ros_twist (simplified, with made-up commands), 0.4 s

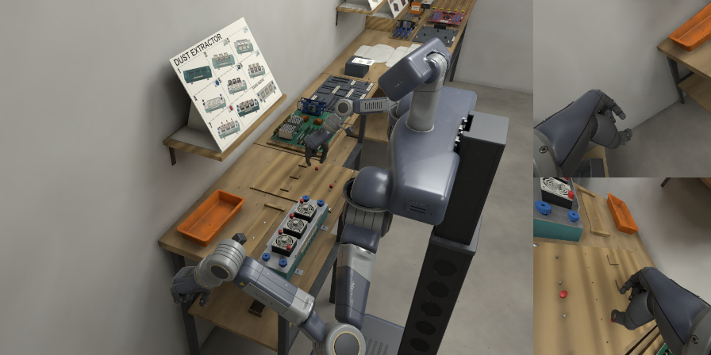R 417 -354 62, 0 0 -100, 71 70 0, 20, tips 15 22 124, 15 72 125, 6 43 74, -9 40 66, -22 39 60. L 418 464 153, -1 0 -100, -100 1 1, 11, tips 15 -29 125, 15 -65 126, 7 -44 74, -10 -40 66, -21 -39 60. Base. Camera -69 1030 1064, 36 -72 -59, -90 -45 -1

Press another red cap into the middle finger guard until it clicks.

right_twist: {linear: {x: 0.011, y: -0.080, z: -0.047}, angular: {x: 0.00, y: 0.00, z: 0.00}}
right_gripper: {position: 0.020}
right_thumb: {thumb_x: 0.000, thumb_y: 0.000, thumb_z: 0.000}
right_index: {index_x: 0.000, index_y: 0.000, index_z: 0.000}
right_middle: {middle_x: 0.000, middle_y: 0.000, middle_z: 0.000}
right_ring: {ring_x: 0.000, ring_y: 0.000, ring_z: 0.000}
right_little: {little_x: 0.000, little_y: 0.000, little_z: 0.000}
left_twist: {linear: {x: 0.000, y: 0.000, z: 0.000}, angular: {x: 0.00, y: 0.00, z: 0.00}}
left_gripper: {position: 0.010}
left_thumb: {thumb_x: 0.000, thumb_y: 0.000, thumb_z: 0.000}
left_index: {index_x: 0.000, index_y: 0.000, index_z: 0.000}
left_middle: {middle_x: 0.000, middle_y: 0.000, middle_z: 0.000}
left_ring: {ring_x: 0.000, ring_y: 0.000, ring_z: 0.000}
left_little: {little_x: 0.000, little_y: 0.000, little_z: 0.000}
cmd_vel: {linear: {x: 0.000, y: 0.000}, angular: {z: 0.000}}
